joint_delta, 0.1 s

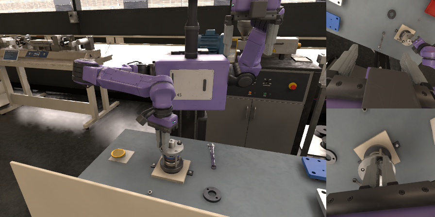R joints 110 41 77 114 -44 -103 -45, 437 -112 129, 0 -1 -100, -54 -84 0, 12. L joints 155 6 40 53 32 -140 83, 490 120 465, 0 0 -100, 0 -100 0, 94. Torso joints 720. Base. Camera 1064 -57 557, -91 -7 -41, -7 100 -2

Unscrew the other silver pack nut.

R430509573500494441122488 L501501500502499501500500 B500500500
